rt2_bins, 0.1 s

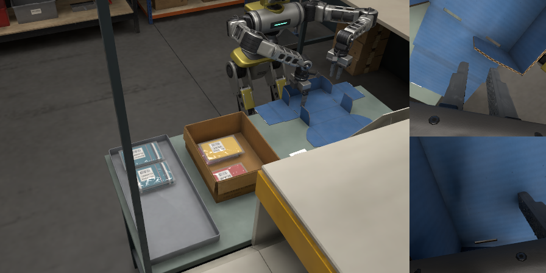R 392 -49 17, -4 0 -100, 100 -2 -4, 96. L 412 147 109, -2 1 -100, -94 -33 1, 24. Base. Camera 1684 -1148 1200, -68 31 -66, 42 91 0

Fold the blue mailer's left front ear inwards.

0 129 128 128 128 128 128 47 145 126 127 131 129 162 199 128 128 128
